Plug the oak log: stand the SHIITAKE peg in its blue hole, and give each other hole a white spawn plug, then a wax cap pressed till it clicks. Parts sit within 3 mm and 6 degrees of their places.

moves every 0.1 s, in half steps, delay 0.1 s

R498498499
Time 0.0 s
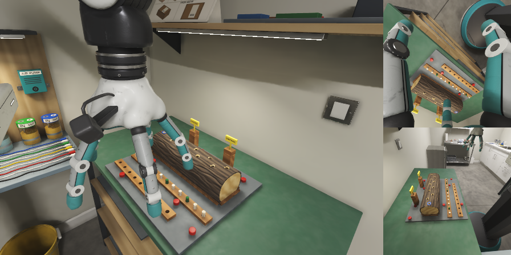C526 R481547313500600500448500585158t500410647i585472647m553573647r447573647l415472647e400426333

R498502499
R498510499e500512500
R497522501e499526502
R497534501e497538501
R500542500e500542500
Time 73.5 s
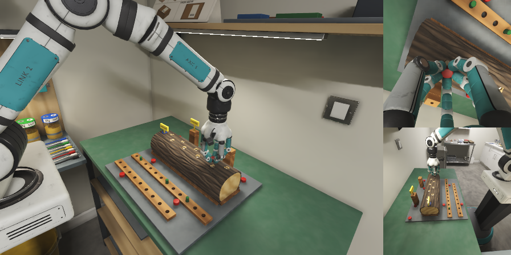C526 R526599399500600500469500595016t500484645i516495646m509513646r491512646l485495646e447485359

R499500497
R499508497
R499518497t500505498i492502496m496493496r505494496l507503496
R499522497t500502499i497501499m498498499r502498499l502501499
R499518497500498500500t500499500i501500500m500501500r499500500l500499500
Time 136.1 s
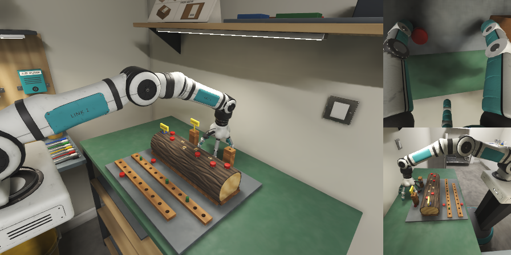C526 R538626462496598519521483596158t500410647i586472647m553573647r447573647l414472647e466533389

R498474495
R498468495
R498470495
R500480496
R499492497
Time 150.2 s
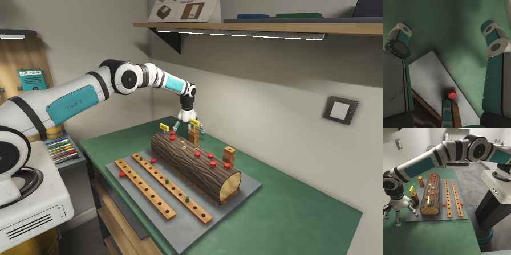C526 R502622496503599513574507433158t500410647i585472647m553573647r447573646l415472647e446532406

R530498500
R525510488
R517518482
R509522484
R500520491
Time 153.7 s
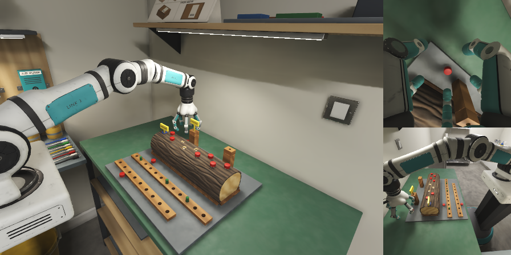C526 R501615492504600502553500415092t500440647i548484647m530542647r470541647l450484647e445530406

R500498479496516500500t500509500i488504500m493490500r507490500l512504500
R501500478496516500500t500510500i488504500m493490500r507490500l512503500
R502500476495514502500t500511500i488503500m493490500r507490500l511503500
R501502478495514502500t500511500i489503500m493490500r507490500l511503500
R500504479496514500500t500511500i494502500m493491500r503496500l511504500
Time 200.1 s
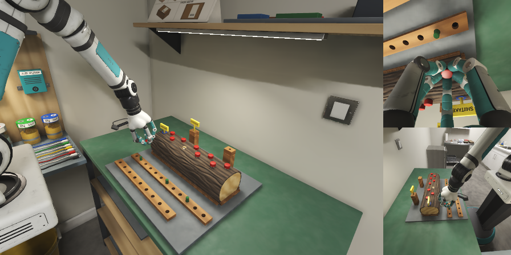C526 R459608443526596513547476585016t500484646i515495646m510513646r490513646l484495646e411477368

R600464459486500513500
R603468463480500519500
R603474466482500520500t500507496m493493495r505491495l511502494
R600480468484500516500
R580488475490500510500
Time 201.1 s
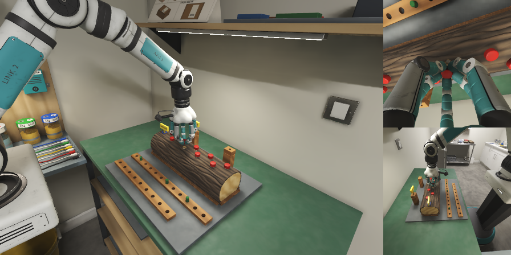C526 R499598429508600497549498587016t500484645i515495646m509513646r490513646l485494646e431485368

R499498497
R499500497r506492495l510504495
R499508497
R499516497t500505497i491503495m496494496r505494496l508503496
R499520497t500502499i497501499m499498499r502498499l503501499
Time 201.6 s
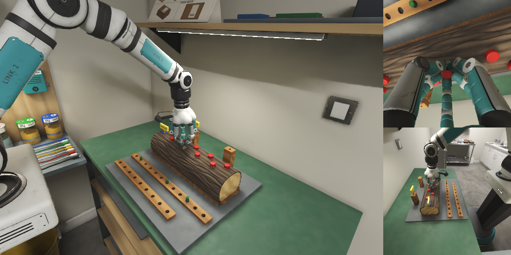C526 R499600429508600497549498587016t500484645i515495646m509513646r490513646l484495646e431485368

R499520497t500499500i501500500m500501500r499500500l500499500
Rr499500500l499499500
R499502497t500499500m500501500r499500500
Rt500499500i501500500r500501500l499500500
Rt500497500i503499500m502502500r498502500l497499500
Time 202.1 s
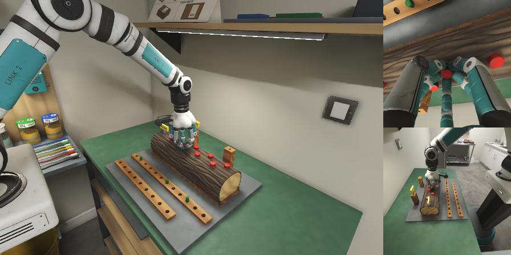C526 R498603429508600497549498587020t500482646i516495646m510515646r489514646l483494647e432486369

Rt500495500i507497500m503504500r497505500l495498500
R501494498t500495500i507497500m503504500l495499500
R501476498t500496501i505498500m503504501
R496458503
R487452520
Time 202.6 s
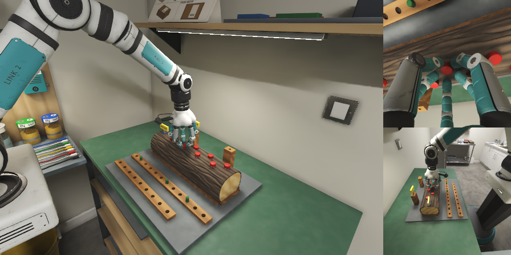C526 R499600429508600497549498587031t500476646i523492646m513519646r486519646l478493647e432486369

R477456542500504500500t500502500i499501500m499498500r501499500l502501500
R471466557502512501500t500505500i496501500m497496500r503496500l505502500
R469476561503522504500t500505500
R472484551503530504500t500505500i496501500m497496500r503496500l505502500
R478488540503534504500t500505500i496502500m497495500r503496500l505502500
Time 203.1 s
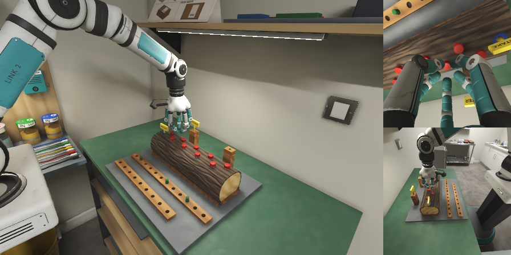C526 R492591443507600497559498580024t500480647i520493646m512516647r488516647l481494647e429486372

R482490533504536505500t500505500i496502500m497496500r503496500l505501500
R483492534506536506500t500505500i496502500m497495500r503496500l506501500
R481496535504536505500t500505500i495501500m496495500r503496500l506502500
R482502533502534505500t500505500i495501500m496495500r503496500l506502500
R485510528503526504500t500505500i495501500m496495499r504496500l506502499
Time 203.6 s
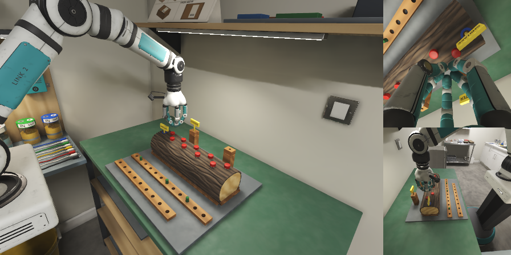C526 R486590453502600499583499556010t500488647i515495647m507510647r492511647l488496647e429489377

R490518518504516502500t500506499i495502499m495494501r504495499l508502501
R494512506t500506499i494502500m495494501r505494500l508502501
Rt500506499i494502499m496494500r505492501
Ri492502501
Rt500505497i491503500m495494497r506492497l509502496
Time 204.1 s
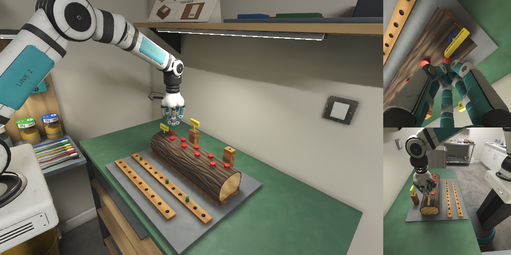C526 R485593457500600500588500547004t500491649i512496649m505507651r493510652l490497652e429492380

R499502497t500508496i491503495m493491495r508489494l512503495
R500514496m493492496
R500528496t500508496i491504492m493492495r507490495l511505495
R502536496i492504494m494493496r506491495l510505495
R499542497t500507496r506491495
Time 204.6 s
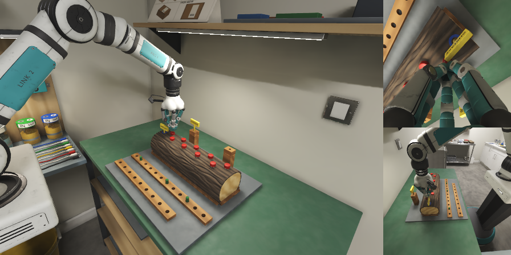C526 R485597457500600500588500548001t500491649i512495650m505504650r494507651l491497652e430493380

R499546497m495494496
R497548496t500507496i491505494m495493496r507490495l510505495
R500552496t500510494i486506491m491488492r510486491l516506491
R500544496t500512494i485506491m489487492r511484491l517506491
R500506496t500513493i484506490m488485490r512483490l519507490
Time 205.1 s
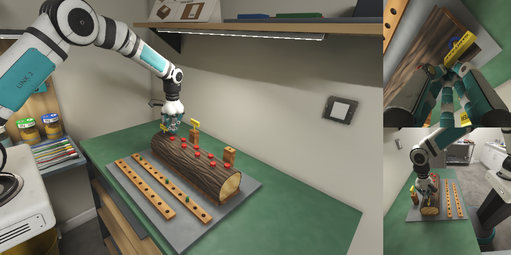C526 R485601457501600502588498548001t500491648i512495649m506505651r495508651l492498651e431495382

R499470497i482507489m487484489r512482489l520507489
R499448497t500514492i481507488m486483488r513481488l521507488
R499446486t500515491i480508487r514479486l522507487
R499466452t500516491i479508486m485482487r515478485l524507486
R503488429t500516491i478508486m484481486r516477485l526508485
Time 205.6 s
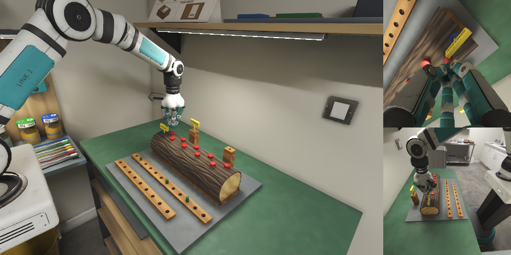C526 R485593455500600500588500548000t500492648i511495649m505504650r495508651l492498651e429492379

R503516436t500517490i477509484m483480485r516476483l527508484
R500538459t500518489i476509483m483479484r517475482l529509482
R501544482t500515491i480508487m487483488r515478486l523507487
R500542496t500507496i490505494m494492495r509487493l512504494
R498546499t500505496i493505495m496494496r508490494l509504495
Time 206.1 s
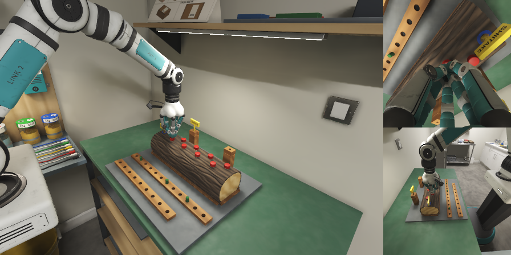C526 R485600444500600500588500548000t500492648i511495649m504503650r495508652l492498651e429487374

R497548496r507489494l509504495
R497552496t500515491i481509487m488485489r515479487l522509487
R497544496t500523485i470512477m480476479r522470476l533513477
R496506495t500525484i468513475m479474476r522469474l535513474
R505472496t500525484i468513475m478473475r522468473l537514473
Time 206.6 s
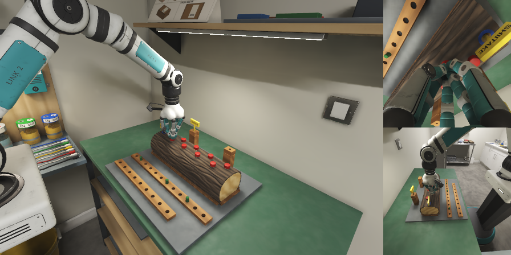C526 R486601444502600501588498547000t500491648i511493648m504501649r497506650l493497651e430488375

R539464492t500523485i470513477m480477478r520470476l534512476
R568472485t500525484i469514476m479476477r521470475l535513474
R562494484t500526483i468515475m477475476r521469474l537513473
R538508489i467515474m477475475r521469473l538513472
R515522494r521469473
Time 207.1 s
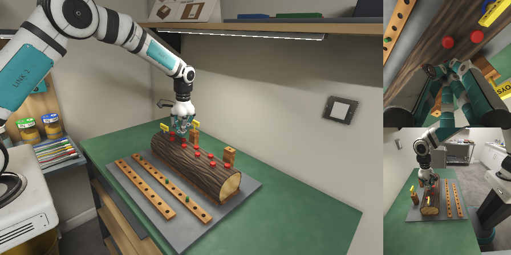C526 R497596442500600500588500548000t500491648i511492648m504500648r497506650l493497651e434490374

R501534498t500520487i476512482m483482484r515476482l528511481
R496544498t500513493i485509490m490490493r509484491l518508490
R497548496t500507496i493507495m496498498r503492496l508506495
R497552496t500514492i483510488m489488491r510483489l520509488
R497542496t500514492i484510489m490490492r509484490l518508490
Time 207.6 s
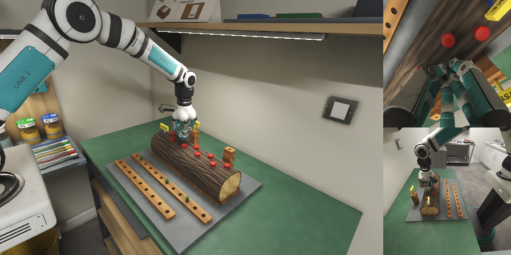C526 R498601442502600501588498548000t500490649i512492649m505500649r497507651l493497651e436492375

R498506499t500515492i482510489m489489491r510482489l520508489
R499472490t500516491i481510488m488488490r511481488l521508488
R502464455t500517491i479511487m487487489r512480487l523508487
R503472424t500517490i478511486m486486488r513479486l525509485
R503492429t500519489i477511485m484484487r514478485l526509484
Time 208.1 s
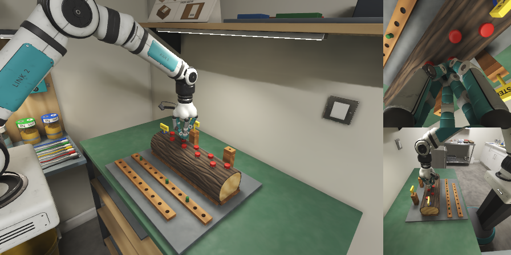C526 R499597436500600500588500548000t500491649i512492649m505500649r497507650l492497651e434489372

R503508458t500515491i481510488m488488490r511482488l521508488
R501524485t500508496i491507495m495497497r504491495l510505495
R499534497t500507496i492507495m496497498r503491496l509505495
R498544499i492507495r502491496
R497548496i492507494m497497497
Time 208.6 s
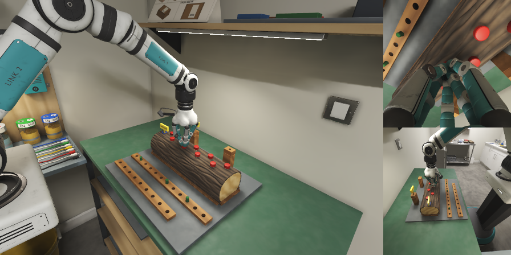C526 R499600429501600500588499548000t500490649i513493649m505501649r496507651l491497651e434487368

R497552496i492507494m496497497l509506495
R497544496t500507495r503491495
R497506496i493507495
R506472497m495497497
R539464492t500507496l508506495
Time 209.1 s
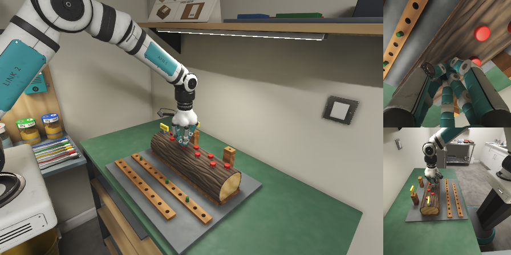C526 R499600429501600500588499548000t500490648i513492648m505500649r496507651l491497651e434487368

R568474485t500506496i493507495l508506495
R562496484m496497498l508506496
R540508490i494507495
R515522494t500506497i494507496m497497498r503491495l508507496
R499534497r502491496
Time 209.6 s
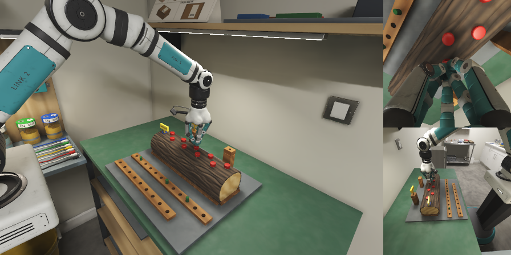C526 R512598427500600500588500548000t500489647i514493648m505500649r496507651l491497652e440491368

R496544498i494506496l507506495
R496548498m498498498l506506495
R497550496i494507496m498499498r503492496l506507495
R496552495t500506496i494507496m498500498
Rt500515491i482510488m490490491r511482488l520512488
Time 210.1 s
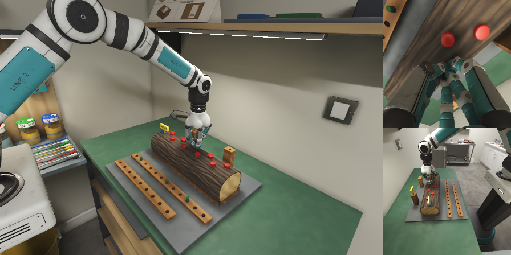C526 R512601427502600501588497548000t500488648i515493648m504498648r496505650l490495651e442492369

Rt500524485i470512478m483481480r519473477l532515477
Rt500527483i466513474m480478476r521470473l537517473
Ri466513475m479477476l537517472
R496542495t500527483r521471473l537516472
R495504497t500527483i467513475m479477477l537516472
R495472488l537515472
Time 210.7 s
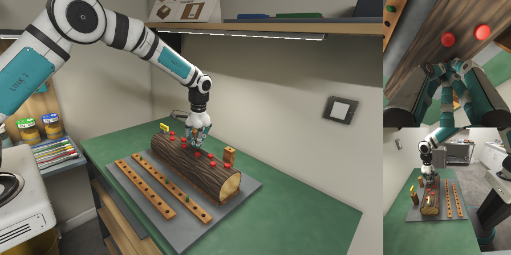C526 R512601427502600501588498548000t500489648i513494648m504498647r497505650l492496651e442492369

R501464457i467512475l537513473
R504472427t500525483r521467472
R502494430i466511474
R502508455t500526483l538512472
R502524483i466511474m478475475r522467472
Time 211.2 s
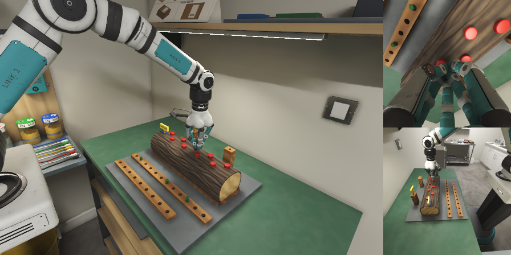C526 R512596415501600500588499548000t500491648i512496648m503500648r497507651l492498651e439487362

R499536497
R497546501t500519488i474508482m484482484r516474481l529509481
R496548498t500512493i483506490m490491492r509483489l519506489
R498552499t500509495i488504493m493496496r506487493l514505493
R496542498t500511494i486505492m493495495r507487492
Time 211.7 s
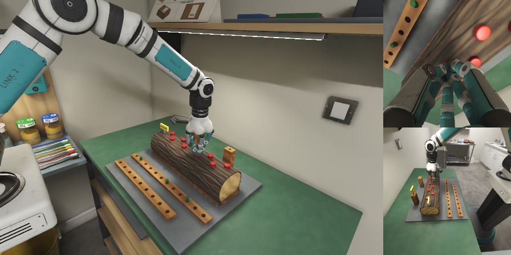C526 R513601413502600501588498548000t500490648i513496649m503500648r497507651l492498651e440488363

R496506498t500512494i484506492m492494495r508485492l516506492
R506472497t500513493i483506491m491492494r510484491l518506491
R541464493t500514493i481506489m490490492r511482489l520505489
R568474485t500514492i479505488m489488491r512480488l522505488
R559496484t500515492i478506487m488487490r512479487l522506488
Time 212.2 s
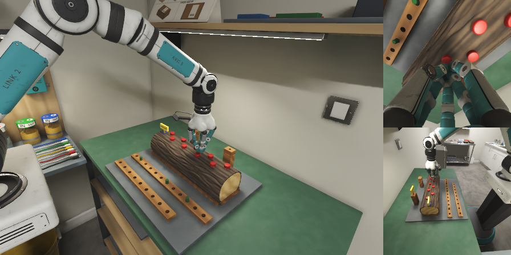C526 R517597413501600500588500548000t500491648i513497649m504501649r496509651l492499651e441488362

R537508491t500516491i477506486m487486489r513477486l523506487
R514522496t500517490i476507485m486484488r514476485l525506486
R502534496t500513492i481505488m489489491r511480488l520505489
R496544498t500506496i490503494m495498497r504489494l510502495
R496548498r503489495l509503496
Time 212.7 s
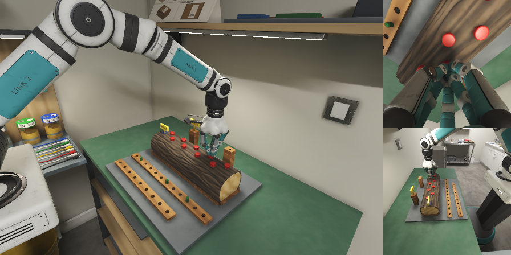C526 R526600411500600500588500548000t500491648i513496649m503501648r497509651l492499651e447494363

R497552496t500515491i479507486m488488489r511478486l522507487
R496542495t500518490i476508485m486487488r513478485l525509485
R496506495t500519489i475509484m485486487r513477484l526509484
R497472489t500520489i474509484m485485487r514476484l527509483
R499464456t500521488i473510483m484484486r515475483l528509483
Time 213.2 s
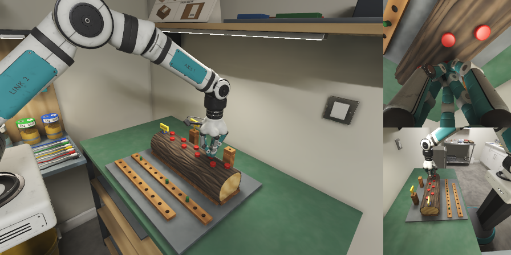C526 R526601411501600500588499548000t500490649i513495649m503499648r497507651l493498651e447494363

R502472426t500522487i472510481m483483485r516474481l530510481
R501492432t500523486i471510480m483482484r517473480l531510480
R503508458t500524486i470511479m482481483r518473479l532511479
R500524484t500524485i469511478m481480482r518471478l533511478
R499536497t500525484i468511476m480479480r519470476l534511476
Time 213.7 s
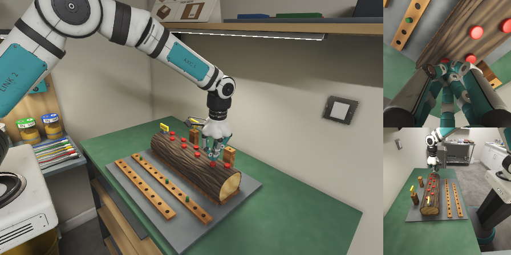C526 R527597398500600500588499548000t500490649i513495649m503499648r497507650l493498651e445489356

R497544501t500520488i474509483m484485486r514476483l527509483
R498548499t500513493i484507490m491494494r508484491l517506491
R496550498t500520488i475510483m485486487r513477484l526509483
R498542499t500524484i470512477m481481481r517472478l532511477
R498504499t500525484i469512477m481481481r518471477l533512477
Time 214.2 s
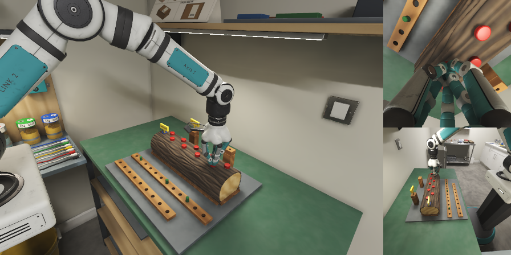C526 R527601398502600501588498548000t500489649i513494649m504498648r498507650l493497651e447490357

R505470498t500526483i468512476m480480480r518470476l534512476
R539464492t500527483i467512475m479478479r520470475l536512475
R565474486t500526483i467512476m480479480r519470476l535512475
R561496485i468512476r519471476l534512476
R539508492t500526484i469512477m481480481r518471477l534512477
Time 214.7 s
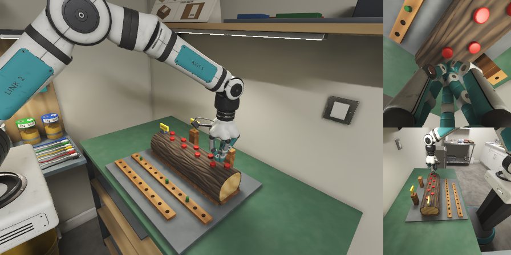C526 R534596397500600500588500548000t500489649i513494649m503498647r498506650l493497651e450493356

R515522494r518471477
R499534497t500525484r518472478l533512477
R496544500t500520488i475510483m485486487r515477484l527510483
R496548500t500515492i482508489m490493493r511483490l518507490
R496550500t500522486i473511481m484485485r516475482l528510481
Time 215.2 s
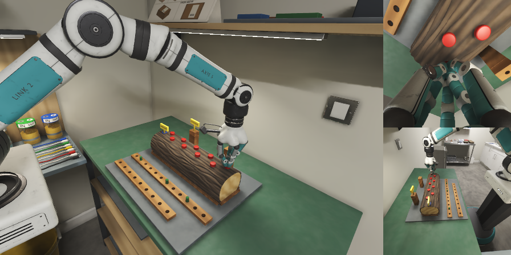C526 R540601396501600500588499548000t500489649i513494649m503498647r498506650l493497651e454497357

R496550498t500524484i470512478m482482482r518473479l531511478
Rt500525484m481482482r518472478l532511478
Rt500527483i467513475m479479479r520470475l535512475
Rt500528482i466513474m479478478r520469474l536513474
Ri466513475m479479479r519470476
R496544500t500525484i469512478m481482482r517473479l532512478
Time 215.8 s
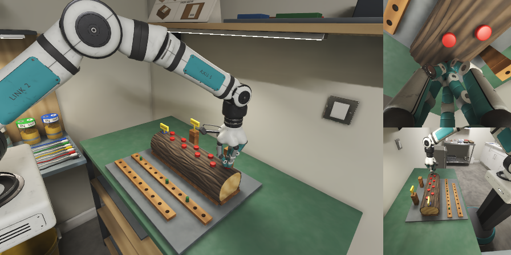C526 R540601396502600500588498548000t500489649i513493649m504497647r498506650l493497651e455498357

R496518500t500523486i472512481m483484485r515476482l529511481
R496490500t500521488i474511483m485486488r514478484l526510484
R496472498t500509493i487507490m494497496r503492495l513505492
R491456495t500488497i508500496m509518501r491510498l489497497
R473446487t500479497i522495497m519531499r482522498l474492498
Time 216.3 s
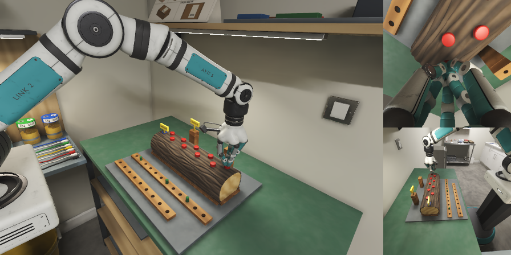C526 R540599396500600500588500548000t500488649i513494649m504498647r498507650l493497651e453497357

R454444479t500478499i521494498m518530500r482521497l473492497
R438444472t500483500m515525499r485518497l476493497
R427448467r492510498
R422450464
R422456464
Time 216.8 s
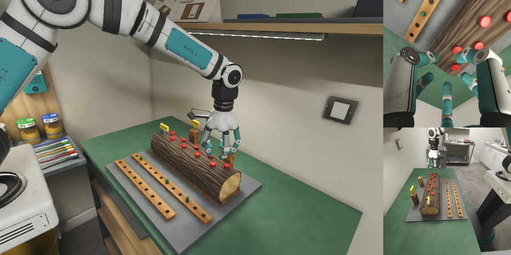C526 R527585391501600500588499548055t500464647i535488646m521529647r479529647l466489647e440483351

R425464466
R434476471
R454494479
R475510488
R489510494
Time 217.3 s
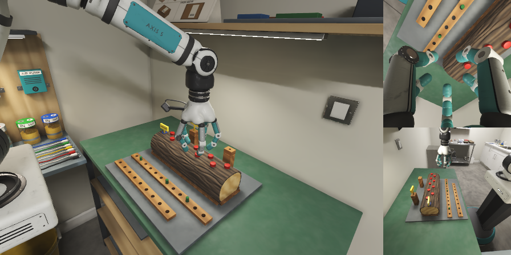C526 R509577383501600500588499548060t500462647i536488646m522531646r478531647l464489646e424473344

hold
hold
hold
hold
hold
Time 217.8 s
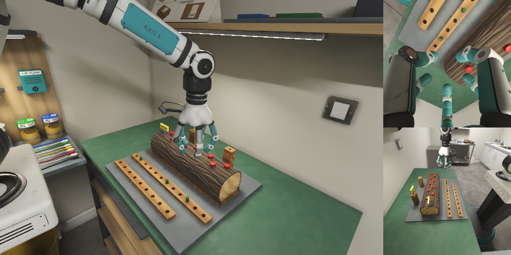C526 R508578382500600500588500548060t500462647i536488646m522531646r478531647l464489646e423473343

R499500497
hold
hold
hold
hold
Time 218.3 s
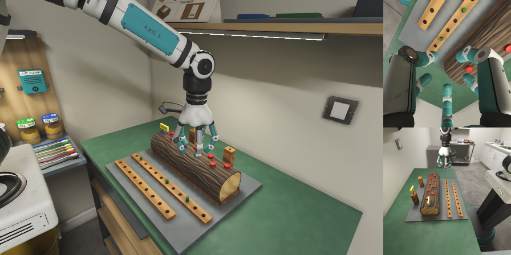C526 R508578382500600500588500548060t500462647i536488646m522531646r478531647l464489646e423473343

done
